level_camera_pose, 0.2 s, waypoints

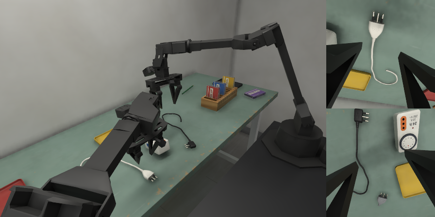R -3 362 701, 5 98 -18, -76 -8 -65, 66. L -82 426 480, -16 98 13, -68 -1 -74, 52. Camera 532, -3 48 88, 100 5 0
R499590425505598482424492435066 L480607370484598513432499426052

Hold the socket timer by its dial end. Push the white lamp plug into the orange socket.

R491596421507597477423491437066 L480611372482597516433500426052
